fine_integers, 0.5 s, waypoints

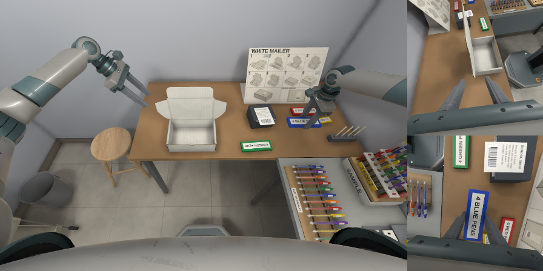R 642 -500 883, 0 0 -100, 100 -2 0, 54. L 687 244 1002, 0 -53 -85, -100 0 0, 61. Base. Head -1 56. Camera 127 -2 1536, 56 -1 -83, -1 -100 0
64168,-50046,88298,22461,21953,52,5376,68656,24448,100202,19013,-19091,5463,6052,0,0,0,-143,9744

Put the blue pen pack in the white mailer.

60337,-31277,89511,22382,22022,0,4394,68720,24460,100147,19015,-19089,5454,6052,-5,6,1,-145,9738
